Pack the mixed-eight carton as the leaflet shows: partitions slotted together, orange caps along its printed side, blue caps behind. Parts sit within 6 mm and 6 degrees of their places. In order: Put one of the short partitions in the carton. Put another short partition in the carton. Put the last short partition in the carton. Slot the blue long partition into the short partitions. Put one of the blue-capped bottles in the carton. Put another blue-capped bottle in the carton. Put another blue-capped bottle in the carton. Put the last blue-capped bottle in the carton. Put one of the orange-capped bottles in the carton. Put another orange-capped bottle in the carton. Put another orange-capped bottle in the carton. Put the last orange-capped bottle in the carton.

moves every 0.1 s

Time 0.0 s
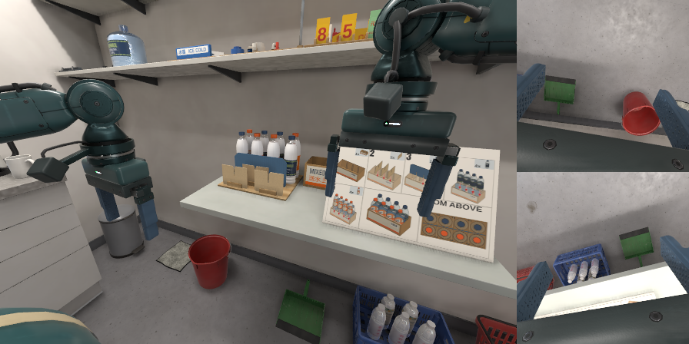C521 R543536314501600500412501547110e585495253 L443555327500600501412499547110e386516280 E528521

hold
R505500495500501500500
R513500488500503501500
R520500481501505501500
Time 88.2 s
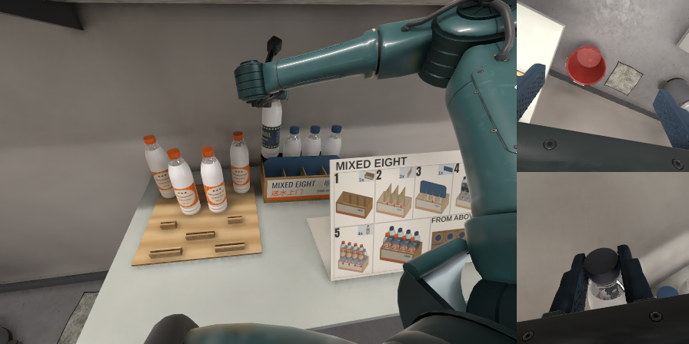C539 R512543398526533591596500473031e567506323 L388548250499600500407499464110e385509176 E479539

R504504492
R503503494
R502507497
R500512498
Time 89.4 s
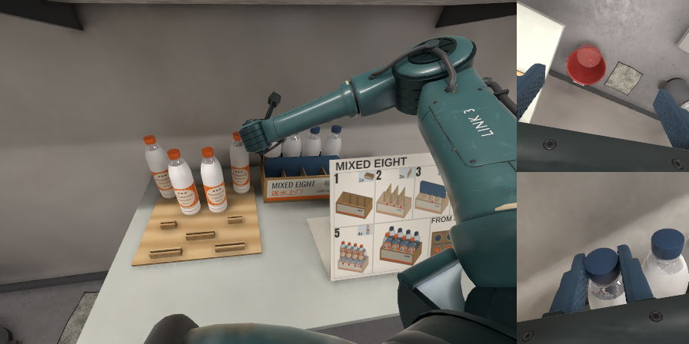C539 R513571396526533591596500473031e564517328 L388548250499600500407499464110e385509176 E479539

R500513499
R500508500
hold
R500502499
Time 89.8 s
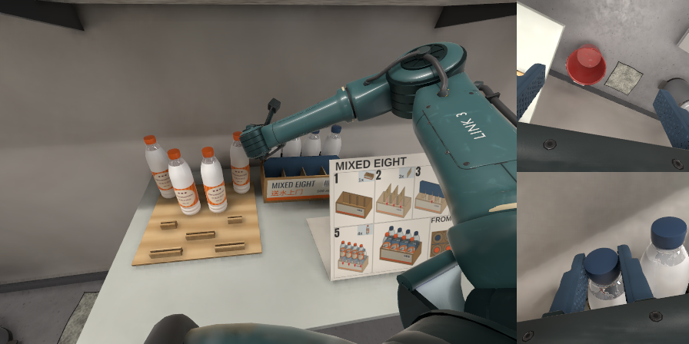C539 R513573397526533591596500473031e563519329 L388548250499600500407499464110e385509177 E479539

hold
R500502500
R500502501500500500521
hold
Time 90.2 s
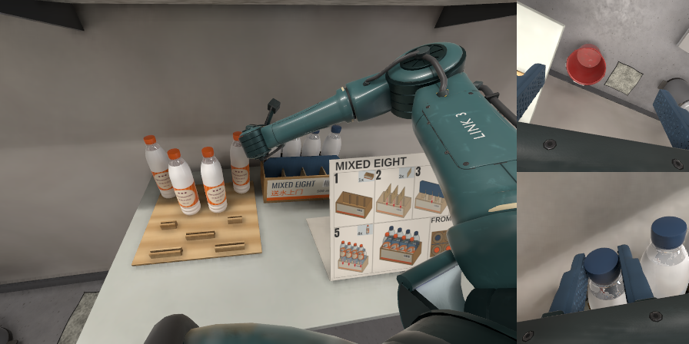C539 R513573397526532591596500473031e563519329 L388548250499600500407499464110e385509177 E479539

R500500500
R500498500
R500496499
R499492494
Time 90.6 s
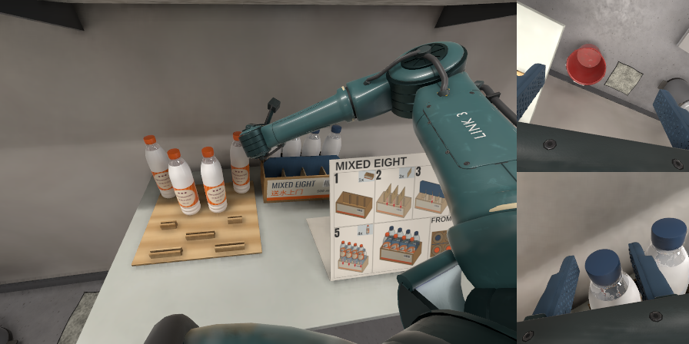C539 R513572396526532591596500473052e563519329 L388548250499600500407499464110e385509177 E479539

R496487487
R489480481499497500500
R481477477497494501507
R471481477495489501500e500484494
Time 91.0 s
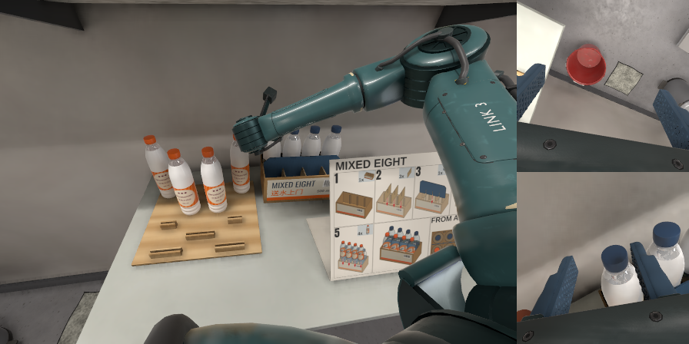C539 R507564388520535592598500479059e565514327 L388548250499600500407499464110e385509177 E479539

R463489478494486501500e495487496
R458495479494484501500e491490497
R457498479494485500500e489495499
R465500483495488500500e491498500
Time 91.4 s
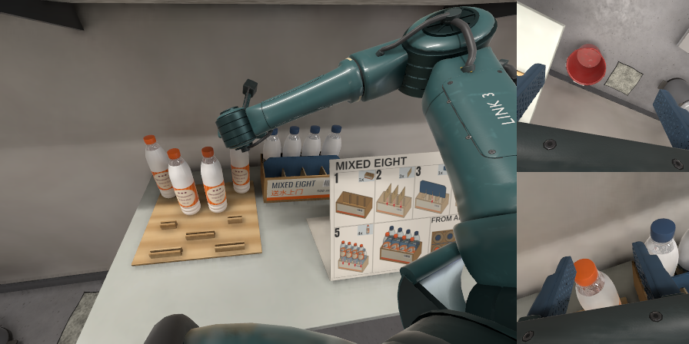C539 R490562379500543590600500500059e561509326 L388548250499600500407499464110e385509177 E479539

R473500487496490500500e493498500
R487500493
R496500498
hold
hold
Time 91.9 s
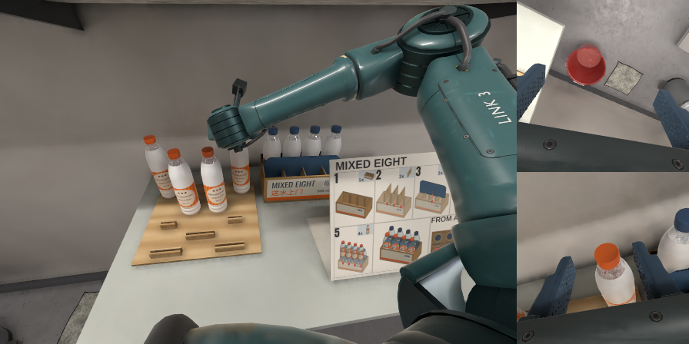C539 R485562376494545589600500507059e559509326 L388548250499600500407499464110e385509177 E479539

R500505505500500500496
R500511510
R500518516
R499521519
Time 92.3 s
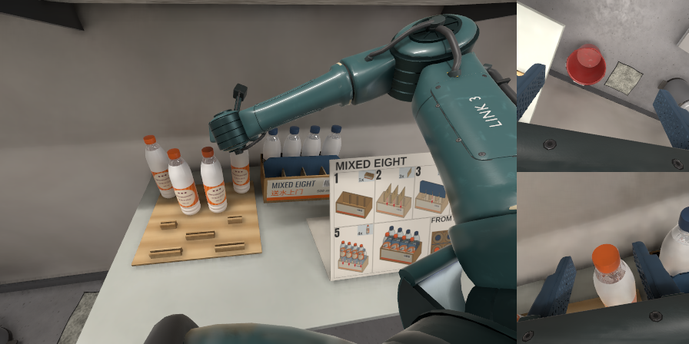C539 R485565379494545589600500507059e558512327 L388548250499600500407499464110e385509177 E479539

R499519517
R500513512500500500460
R500507507500500500460
R500503503500500500460
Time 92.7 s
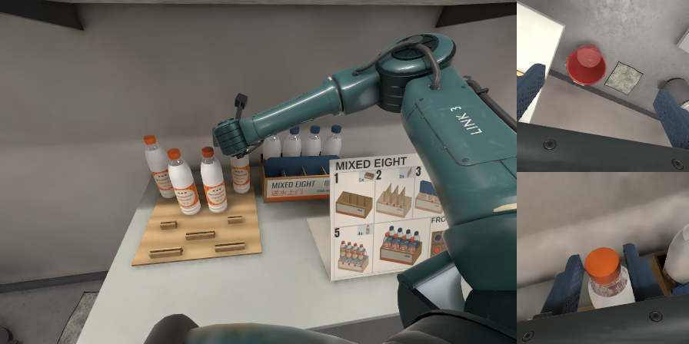C539 R485572386494546589600500507037e557516328 L388548250499600500407499464110e385509177 E479539

R500501501500499500463
hold
hold
hold
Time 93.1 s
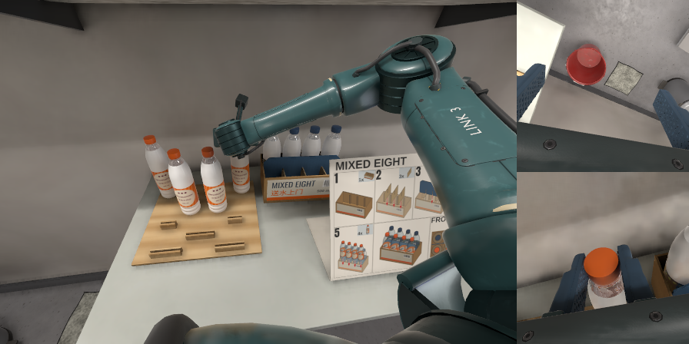C539 R485573386493546589600500507031e557517329 L388548250499600500407499464110e385509177 E479539

R500490500e500491497
R500479499500501500500
R504461496501504501500
R510452492501506501500
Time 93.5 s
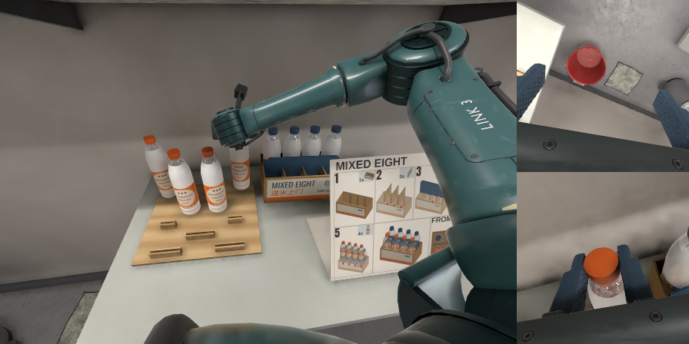C539 R486565385496546589600500505031e558512327 L388548250499600500407499464110e385509176 E479539

R518447489501509501500
R524450486501511501500e512474486
R534458486501513500500e517477486
R543467487501514500500e523484487
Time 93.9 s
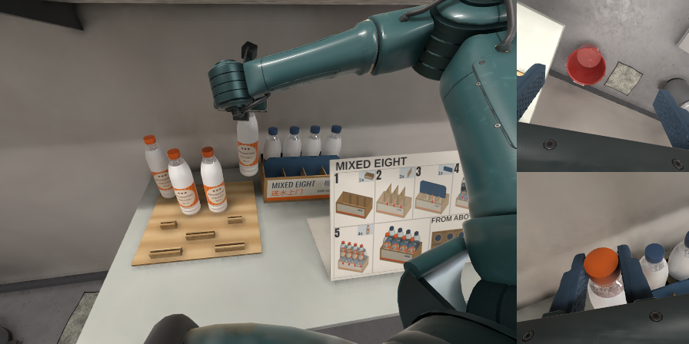C539 R493547381506546588600500493031e564502321 L388548250499600500407499464110e385509177 E479539

R552479490501515500500e529491488
R557488493501515501500e532497489
R558495496501514500500e535502490
R558498498501513500500e535506490
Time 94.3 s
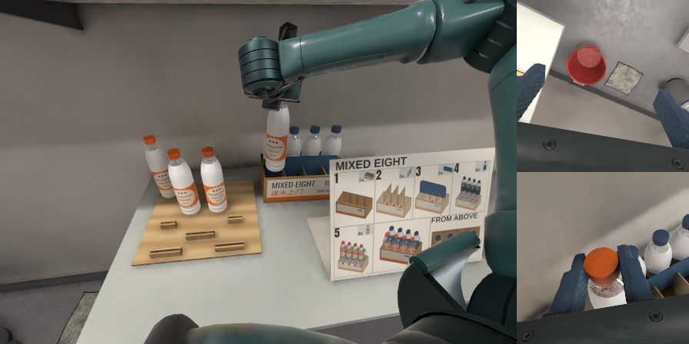C539 R518540377526546585595500470031e577500317 L388548250499600500407499464110e385509177 E479539

R558500501500512500500e535508489
R556502502500511500500e535511488
R556502503500511500500e534513487
R556503503500511500500e533515486
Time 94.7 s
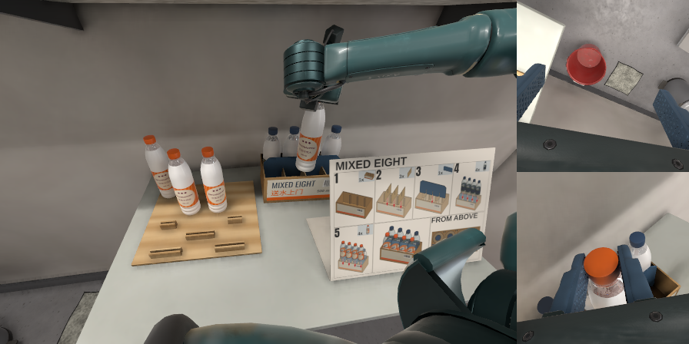C539 R543541378540546579589500455031e592505312 L388548250499600500407499464110e385509177 E479539

R554503503500510500500e531515485
R551504503500510500500e528516486
R541502503500508500500e521514489
R528501502500505500500e515513493
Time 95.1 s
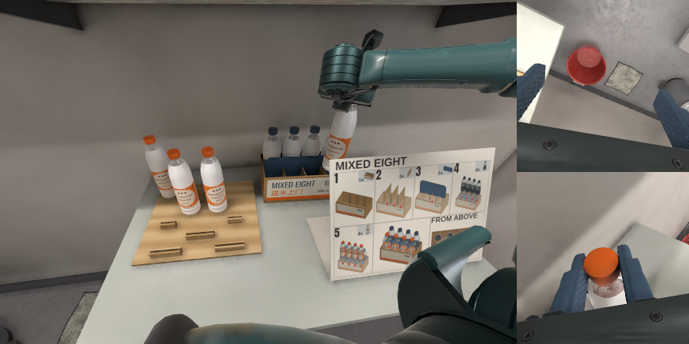C539 R562542380550546574583500444031e604512306 L388547250499600500407499464110e385509177 E479539

R513500500
R504499499501501500500
hold
hold
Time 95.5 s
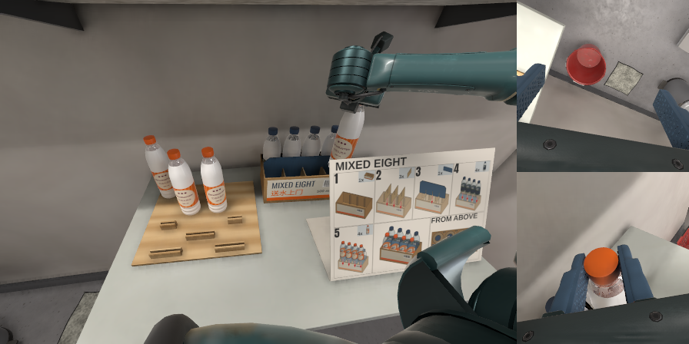C539 R568543380552545572581500441031e606514305 L388548250499600500407499464110e385509177 E479539

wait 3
R499498499
hold
hold
R500501503
R499503506
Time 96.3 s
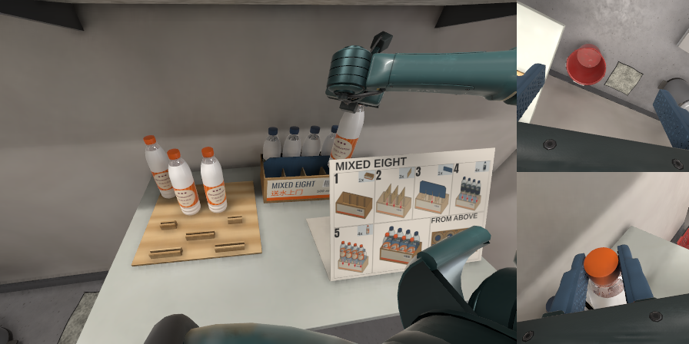C539 R568543381552545572581500441031e606514305 L388548250499600500407499464110e385509177 E479539

R499504507
R499504505
R500507501
R500512499
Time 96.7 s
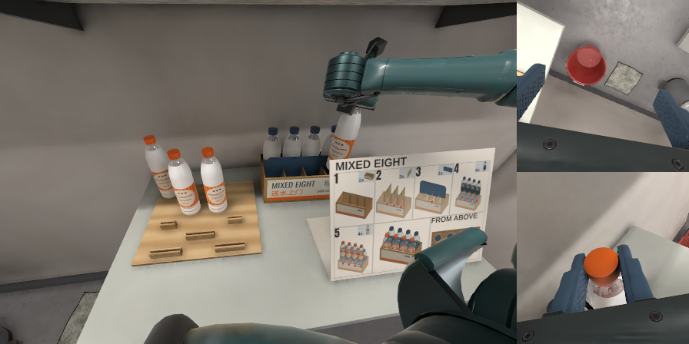C539 R567546383552545572581500441031e605515306 L388548250499600500407499464110e385509177 E479539

R500518499
R499523500e501514505
R499528500
R500532499
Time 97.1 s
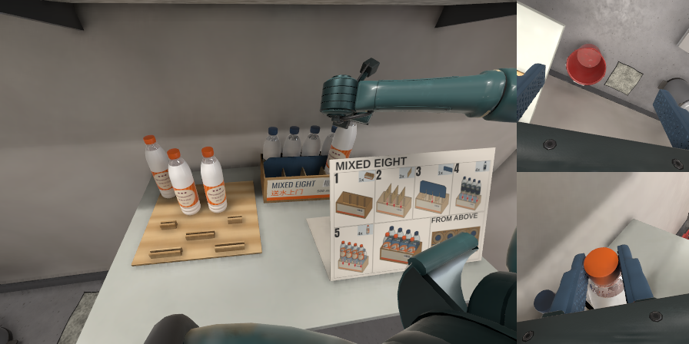C539 R567556383552545572581500441031e605519308 L388548250499600500407499464110e385509177 E479539

R500534499
R500533499
R500528499e499513505
R500521499e499511504
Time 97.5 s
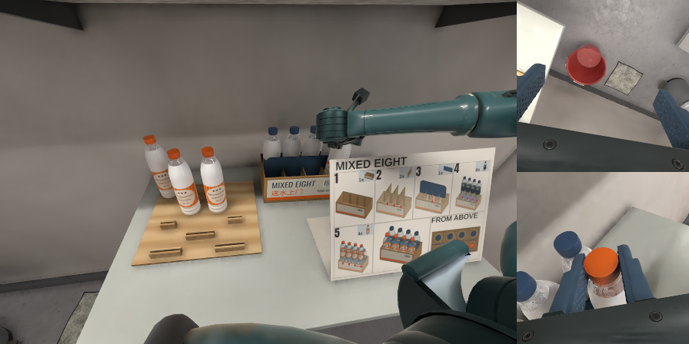C539 R567570383552545572581500441031e604524311 L388548250499600500407499464110e385509176 E479539

R500514499
R499507499
R499503499
hold
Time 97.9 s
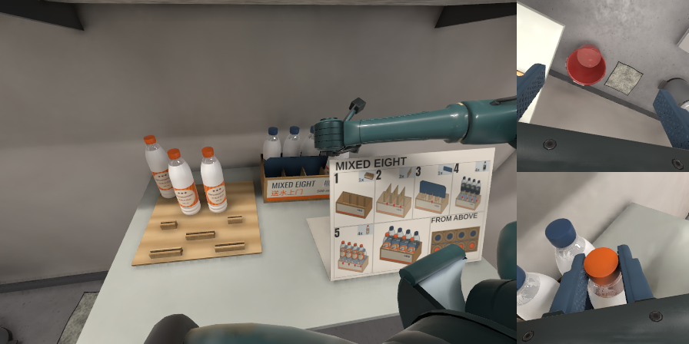C539 R567574383552545573581500441031e604526312 L388548250499600500407499464110e385509177 E479539

hold
R501502500499500500521
R501501500
R501500500
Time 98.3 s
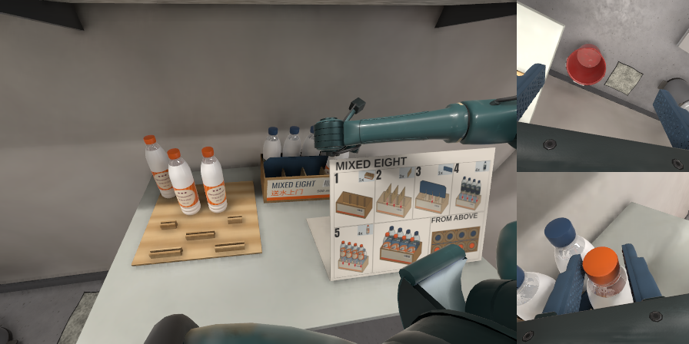C539 R567574383552545572581500441044e604526312 L388548250499600500407499464110e385509177 E479539

R500497499
R497490494
R491483489
R480480485499496501500
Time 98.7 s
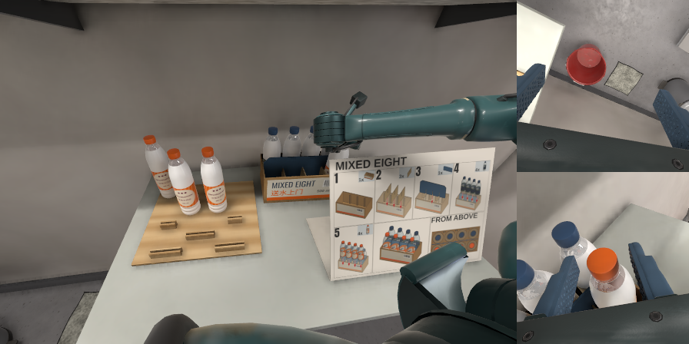C539 R566570380552545572581500441052e604525311 L388548250499600500407499464110e385509177 E479539

R467481484497492502507
R455486484496488503500
R447491485495485503500e484484509
R443495485494483503500
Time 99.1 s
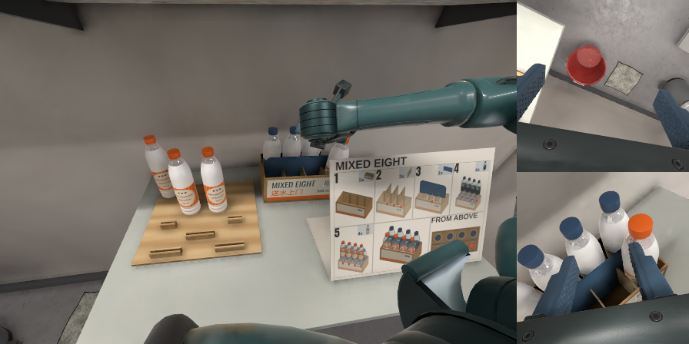C539 R548564374538551577590500456052e599520314 L388548250499600500407499464110e385509177 E479539

R443496486494482502500
R442498486494482502500
R442498486495483502500e472488512
R443498486495486502500e467486512
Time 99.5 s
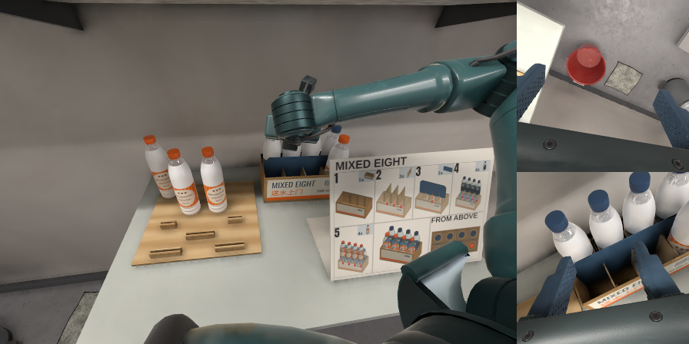C539 R521562366514559579598500482059e589515319 L388548250499600500407499464110e385509177 E479539

R443497487496488501500e463488513
R444498487497491500500e458490513
R445498486498493500500e454491511
R445498486499495501500e452494509
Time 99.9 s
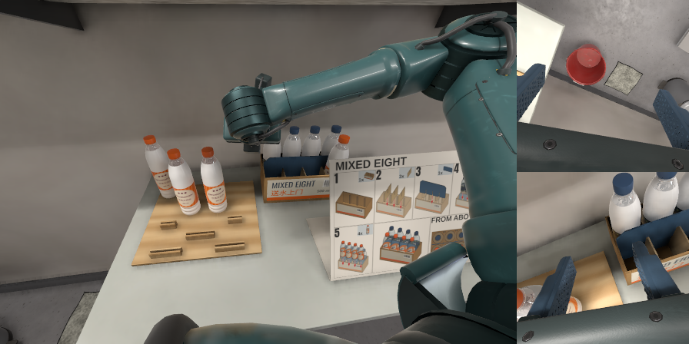C539 R497562360504563578600500494059e571511324 L388548250499600500407499464110e385509177 E479539

R446498486501497501500e449495506
R447499487502496500500e449497503
R447499487504494500500e453498500
R455499489504492500500
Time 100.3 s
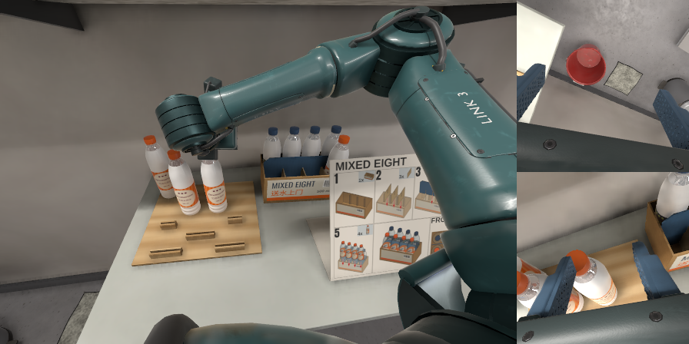C539 R474561355499560580600500501059e549509326 L388548250499600500407499464110e385509177 E479539

R467500492504493500500
R483500497502495501500
R495500499501498501500
R500499500
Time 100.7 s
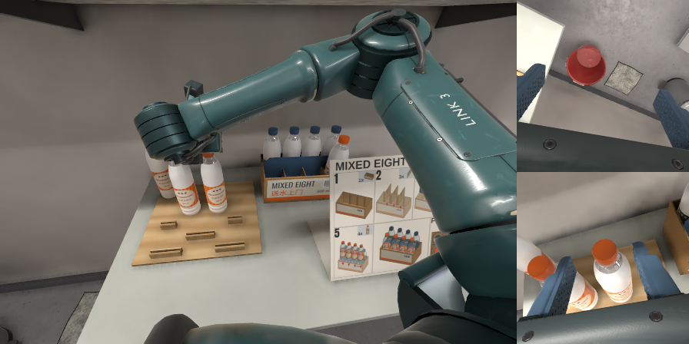C539 R468561353494557582600500507059e542510325 L388548250499600500407499464110e385509177 E479539

hold
R500501501500500500496
R500506506
R499512511
R498519517
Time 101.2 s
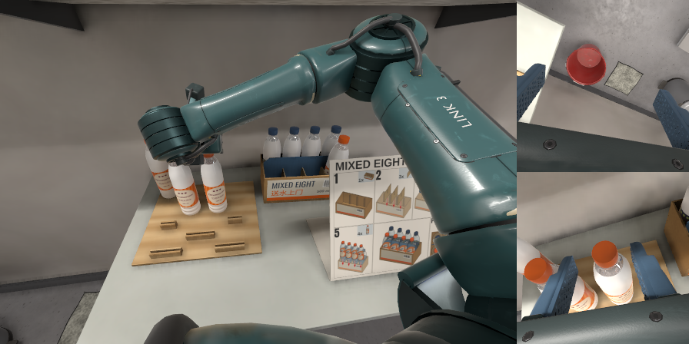C539 R467564355494557582600501507055e542512326 L388548250499600500407499464110e385509177 E479539

R498524519
R498522517
R499515512500500500460
R500509506500500500460
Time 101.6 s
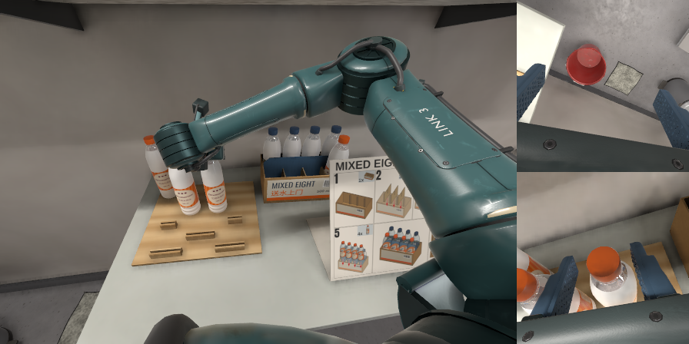C539 R467572362494558582600500507051e541517328 L388548250499600500407499464110e385509177 E479539

R500504502500500500460
R500501501500500500460
hold
hold
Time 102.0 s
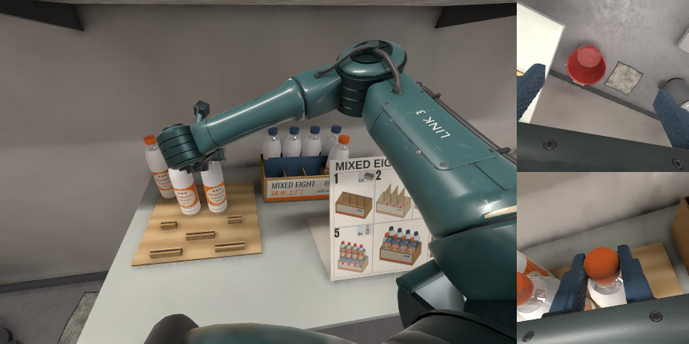C539 R467573363494558582600500507031e541518328 L388548250499600500407499464110e385509177 E479539

R500500500
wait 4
R500501500
hold
hold
R500492500
R501481500e504487496
R511470499
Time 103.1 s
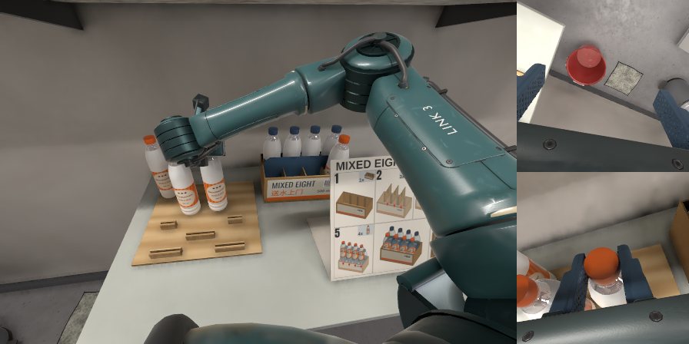C539 R467569363494558581600500507031e542515327 L388548250499600500407499464110e385509176 E479539

R524465495
R536468492
R543471492501500500500
R546475492
